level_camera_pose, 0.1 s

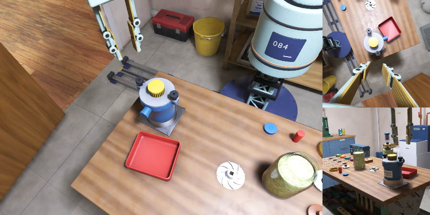R -148 411 498, 0 100 0, -87 0 -49, 48. Camera 1481, -9 83 55, 99 11 0
R463603374500600500413500451048

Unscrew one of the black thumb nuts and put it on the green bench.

R465606370500600500402500480048
